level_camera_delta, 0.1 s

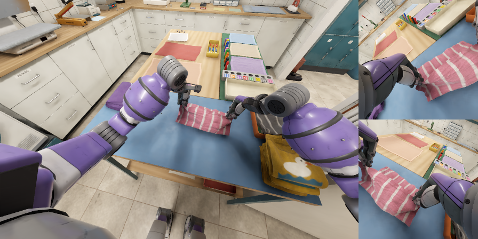R 222 410 324, -26 97 -3, 9 6 99, 0, tips 15 44 124, 23 51 126, 4 50 126, -13 47 122. L 23 402 387, -3 99 -11, -33 -12 -94, 0, tips 12 -44 125, 22 -48 125, 1 -51 127, -13 -47 122. Base. Camera 501, 0 80 60, 100 0 0

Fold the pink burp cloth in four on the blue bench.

R504512516493504500500t503524489i496483492m501492495r500501500 L506513520495498502501t505471487i497516492m503512494 B500500500
